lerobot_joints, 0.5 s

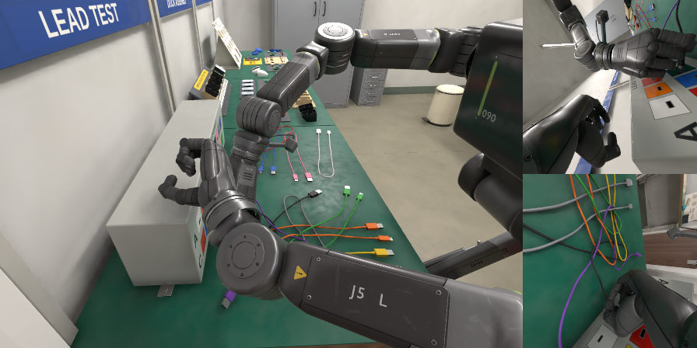R joints 99 11 -109 66 97 -41 -60, 642 15 26, 57 -18 -80, -16 93 -33, 0, tips 18 42 107, 19 53 108, 6 45 63, -10 43 56, -22 42 51. L joints 87 40 -93 71 28 34 -16, 702 103 202, 90 -42 -6, 39 87 -32, 9, tips 18 -30 107, 18 -64 108, 6 -44 74, -10 -41 66, -21 -39 59. Torso joints 222. Base. Camera 569 463 431, -2 -83 -56, -100 4 -2
{"right_j1.pos": 99.0, "right_j2.pos": 10.6, "right_j3.pos": -109.1, "right_j4.pos": 65.9, "right_j5.pos": 96.7, "right_j6.pos": -41.1, "right_j7.pos": -60.1, "right_grip.pos": 0, "right_thumb_x.pos": 17.9, "right_thumb_y.pos": 42.2, "right_thumb_z.pos": 107.5, "right_index_x.pos": 18.9, "right_index_y.pos": 52.8, "right_index_z.pos": 108.4, "right_middle_x.pos": 6.5, "right_middle_y.pos": 44.7, "right_middle_z.pos": 62.6, "right_ring_x.pos": -10.3, "right_ring_y.pos": 43.0, "right_ring_z.pos": 55.6, "right_little_x.pos": -22.1, "right_little_y.pos": 42.3, "right_little_z.pos": 50.5, "left_j1.pos": 87.0, "left_j2.pos": 39.8, "left_j3.pos": -92.7, "left_j4.pos": 70.9, "left_j5.pos": 28.5, "left_j6.pos": 34.3, "left_j7.pos": -16.2, "left_grip.pos": 10, "left_thumb_x.pos": 17.7, "left_thumb_y.pos": -29.5, "left_thumb_z.pos": 106.5, "left_index_x.pos": 17.6, "left_index_y.pos": -64.4, "left_index_z.pos": 107.7, "left_middle_x.pos": 6.0, "left_middle_y.pos": -43.7, "left_middle_z.pos": 74.0, "left_ring_x.pos": -9.6, "left_ring_y.pos": -40.5, "left_ring_z.pos": 65.7, "left_little_x.pos": -21.5, "left_little_y.pos": -38.9, "left_little_z.pos": 59.2, "t1.pos": 221.7, "forward.pos": 0.0, "left.pos": 0.0, "turn_left.pos": 0.0}

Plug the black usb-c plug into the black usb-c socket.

{"right_j1.pos": 97.3, "right_j2.pos": 11.7, "right_j3.pos": -106.9, "right_j4.pos": 64.9, "right_j5.pos": 98.2, "right_j6.pos": -40.6, "right_j7.pos": -63.0, "right_grip.pos": 1, "right_thumb_x.pos": 19.9, "right_thumb_y.pos": 57.8, "right_thumb_z.pos": 95.6, "right_index_x.pos": 22.9, "right_index_y.pos": 35.6, "right_index_z.pos": 96.6, "right_middle_x.pos": 6.5, "right_middle_y.pos": 45.7, "right_middle_z.pos": 61.9, "right_ring_x.pos": -10.2, "right_ring_y.pos": 43.7, "right_ring_z.pos": 55.1, "right_little_x.pos": -21.4, "right_little_y.pos": 42.6, "right_little_z.pos": 49.6, "left_j1.pos": 87.0, "left_j2.pos": 39.8, "left_j3.pos": -92.7, "left_j4.pos": 70.9, "left_j5.pos": 28.5, "left_j6.pos": 34.3, "left_j7.pos": -16.2, "left_grip.pos": 10, "left_thumb_x.pos": 17.7, "left_thumb_y.pos": -30.2, "left_thumb_z.pos": 106.1, "left_index_x.pos": 17.5, "left_index_y.pos": -63.5, "left_index_z.pos": 107.2, "left_middle_x.pos": 5.7, "left_middle_y.pos": -44.0, "left_middle_z.pos": 74.2, "left_ring_x.pos": -9.7, "left_ring_y.pos": -40.6, "left_ring_z.pos": 65.2, "left_little_x.pos": -21.3, "left_little_y.pos": -38.8, "left_little_z.pos": 59.1, "t1.pos": 221.7, "forward.pos": 0.0, "left.pos": 0.0, "turn_left.pos": 0.0}
